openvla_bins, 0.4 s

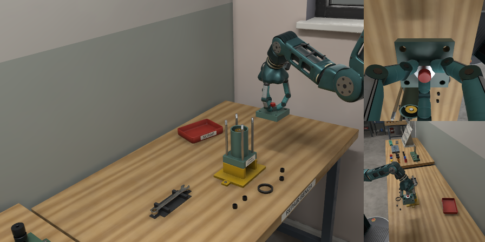R 313 -51 1345, 8 91 40, 29 36 -88, 19, tips 0 -18 152, 16 9 151, -15 8 151. Base. Camera 729, -7 -91 -41

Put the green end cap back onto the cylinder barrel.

79 109 85 128 122 125 62 128 128 128 128 128 128 128 128 128 128 128 128
